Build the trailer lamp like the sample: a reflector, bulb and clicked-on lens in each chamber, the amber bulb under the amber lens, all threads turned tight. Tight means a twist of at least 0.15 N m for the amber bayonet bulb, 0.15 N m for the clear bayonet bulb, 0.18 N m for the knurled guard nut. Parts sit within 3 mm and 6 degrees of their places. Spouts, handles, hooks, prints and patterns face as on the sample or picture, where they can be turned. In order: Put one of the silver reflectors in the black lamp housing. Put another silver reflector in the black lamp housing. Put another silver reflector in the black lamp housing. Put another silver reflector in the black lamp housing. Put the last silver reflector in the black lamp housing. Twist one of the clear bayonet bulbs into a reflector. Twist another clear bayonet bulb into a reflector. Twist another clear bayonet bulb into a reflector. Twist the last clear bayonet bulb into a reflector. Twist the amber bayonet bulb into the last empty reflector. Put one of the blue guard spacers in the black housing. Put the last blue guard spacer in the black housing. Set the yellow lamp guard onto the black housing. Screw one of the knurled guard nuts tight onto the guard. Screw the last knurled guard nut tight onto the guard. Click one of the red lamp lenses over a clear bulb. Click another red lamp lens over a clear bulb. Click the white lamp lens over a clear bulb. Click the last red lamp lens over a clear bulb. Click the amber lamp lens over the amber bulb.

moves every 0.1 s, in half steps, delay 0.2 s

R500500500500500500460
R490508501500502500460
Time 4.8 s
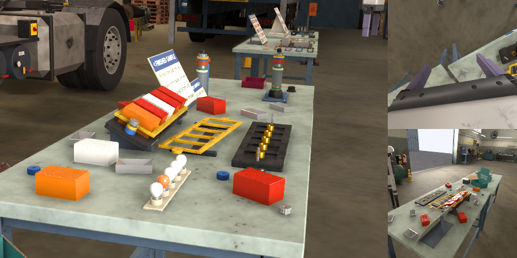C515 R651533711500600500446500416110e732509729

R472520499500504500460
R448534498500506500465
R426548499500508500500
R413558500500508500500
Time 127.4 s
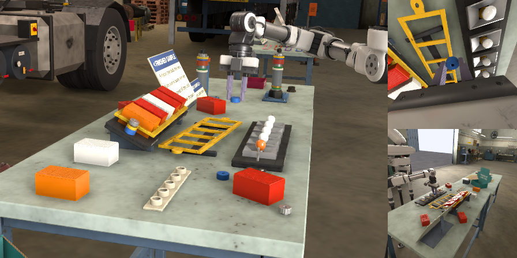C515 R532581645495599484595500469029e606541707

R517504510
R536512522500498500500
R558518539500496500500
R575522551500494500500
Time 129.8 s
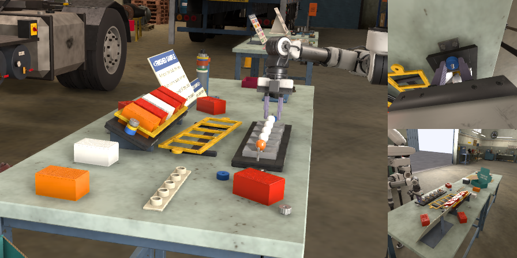C515 R565600666496598483597499476029e649557712

hold
hold
hold
hold
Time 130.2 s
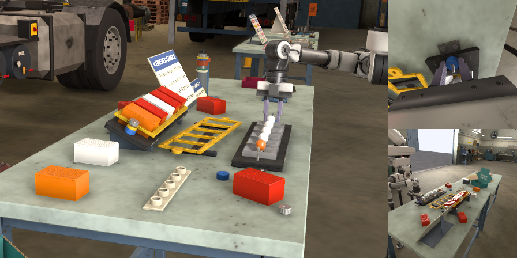C515 R565603666496598483597499476029e649558712

hold
R500480500
R500460498500500500507
R497446492502498500500
R488446479502496500500
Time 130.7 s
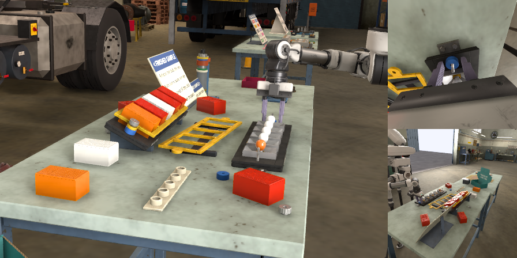C515 R566602666497598483597499476041e649557712

R474462451502490500500e433478504
R461482423502484498500
R454494408502482498500
R453496404504482500500
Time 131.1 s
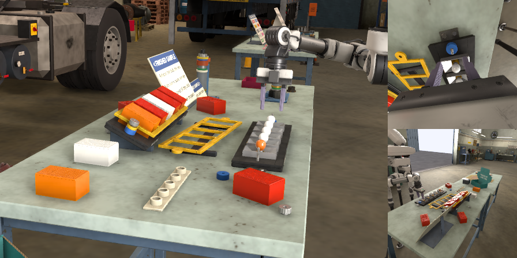C515 R563591661497599484598500479048e642550713

R453492404504482500500
R453492406504482500500e379480468
R453494406502482500500e382488458
R453494406502482500500e387488451
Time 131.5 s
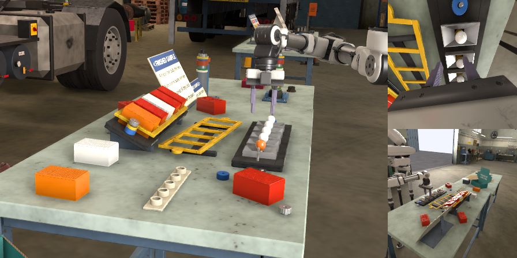C515 R552590641500599487600499493048e616545710

R455494406504482502500
R457496404504482502500
R457500404502482502500
R459504403502480502500
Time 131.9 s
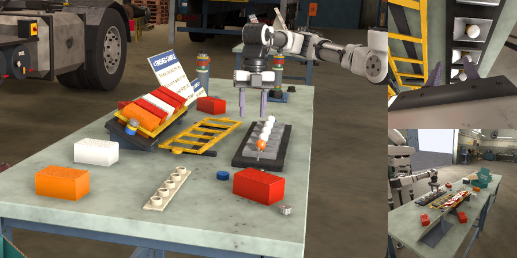C515 R542588620501600490600499507048e591541700

R463508401504480500500
R467512402504482500500e423502415
R469514400504482502500
R471518400504482502500
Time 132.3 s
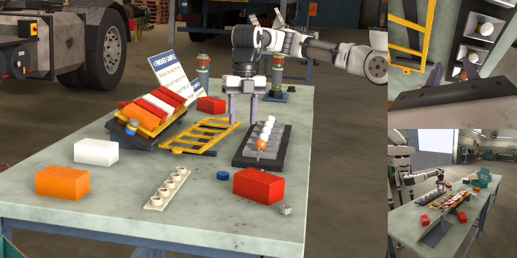C515 R533589599502600493598499521048e571538683

R473520400502482502500
R473520400502482504500
R473520400502482504500
R473520400502482502500
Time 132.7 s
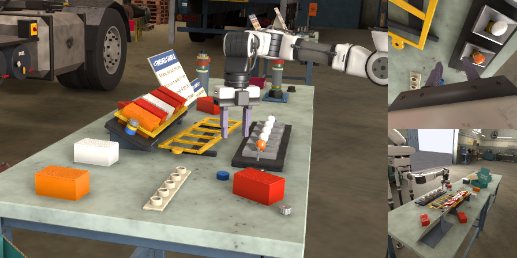C515 R526593577502600497594499535048e557539663

R474520408502484502500
R479516419502486502500
R485512440502490502500e489510436
R489508460502492502500e495510459
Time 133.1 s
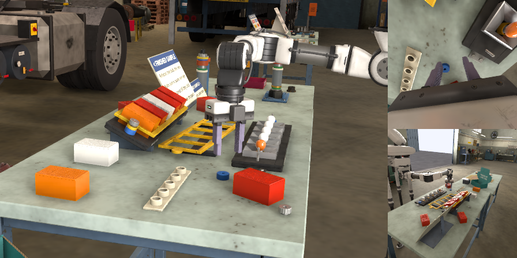C515 R521597558501600499589499546048e549540642

R494504481
hold
R500500500
hold
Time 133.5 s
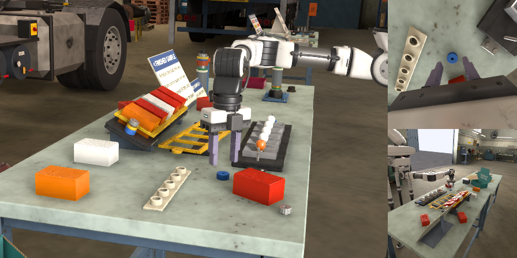C515 R518599547500600501585499552048e547541631

R500502500
R500512500
R500522500
R500528500
R500530500
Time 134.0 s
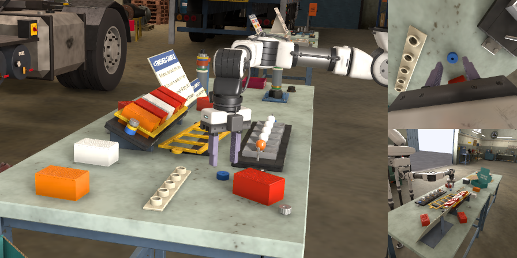C515 R518601546500600500585500552048e547542631

R500528500
R500522500
R500512500
hold
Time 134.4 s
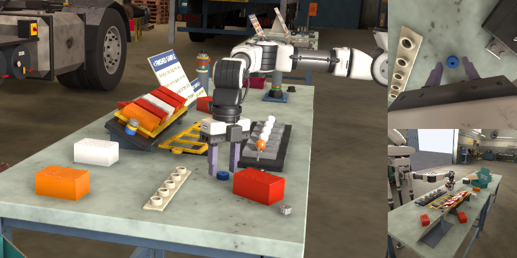C515 R518606546500600500585500552048e547545631

hold
R500500500498500500478
hold
R500500500500500500500
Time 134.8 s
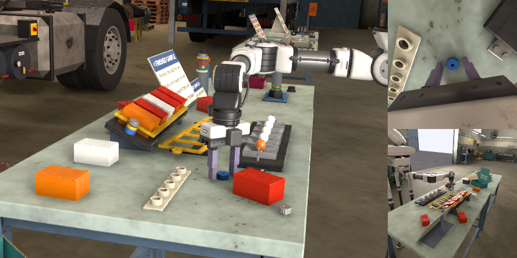C515 R518608546500600500585500552048e547545631

hold
hold
hold
hold
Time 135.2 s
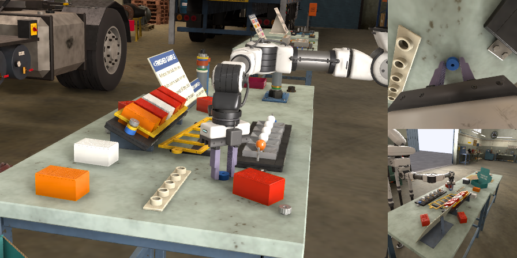C515 R518608546500600500585500552029e547545631

hold
R500500500500500500496
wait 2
R502480502
R505460505
R523444523
R543440541
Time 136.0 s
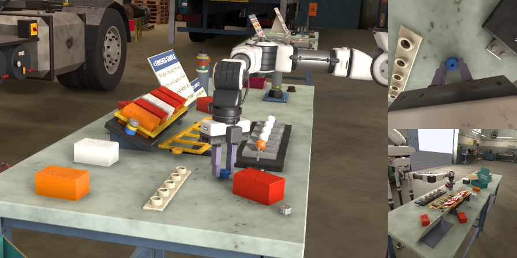C515 R518605547500600500585500552029e547545632

R558444557
R565454564
R567474564
R563494562e521500565
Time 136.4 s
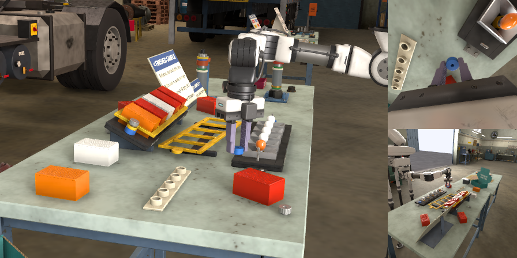C515 R528593556499600499585501552029e549538641

R549504548e517506548
R531508532e511508529
R514504514
R505502505
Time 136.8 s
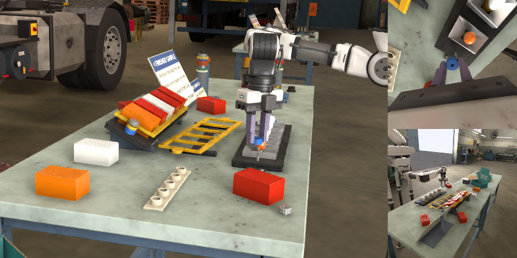C515 R539591566500600499585501552029e553537656

hold
hold
R500508500502500500500
R500516500504500500500
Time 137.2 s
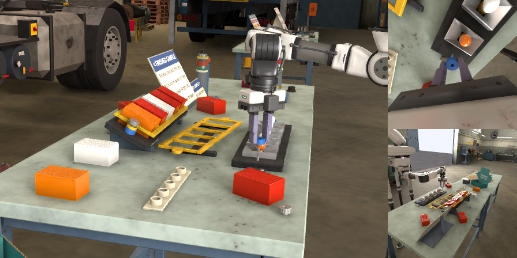C515 R541592568500600499585500552029e554537658

R500520500
R500522500
R500528500
R500532500
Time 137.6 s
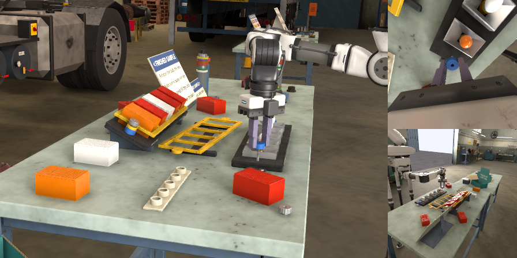C515 R541595568500600501585499552029e554538657

R500530500
R500526500
R500518500
R500508500500500500512
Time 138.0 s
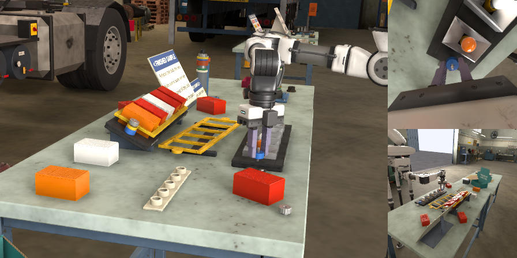C515 R541602568500600501585499552029e554541657

hold
hold
hold
hold
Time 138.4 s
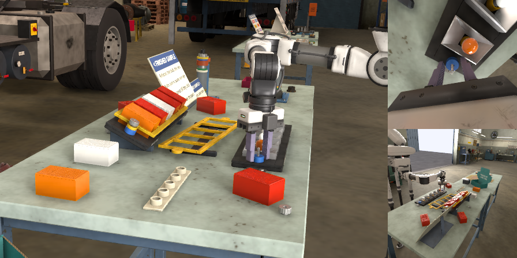C515 R541603568500600501585499552039e553542657

hold
R500484500
R500464500500500500490
R498448504
R492444513500496500500
R478458534500486500500
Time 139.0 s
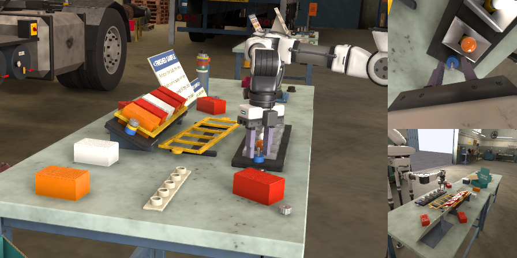C515 R541600568500600501585499552041e554540657

R463478554500476500500
R454490569500470500500
R449496577500470500500
R446500580500474500500
